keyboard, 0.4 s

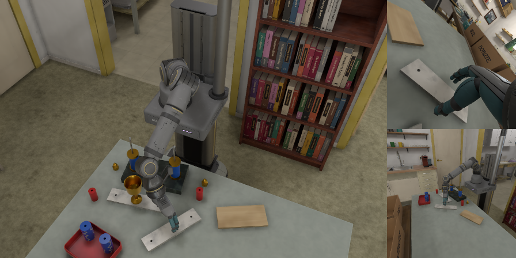R -81 1102 613, 2 100 1, 52 0 -86, 68, tips 13 -1 105, 18 80 105, 4 79 105. Base. Camera 1954, 0 73 69, 100 0 0

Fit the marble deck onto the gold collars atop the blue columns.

> d5 f12 s6 q1 x1
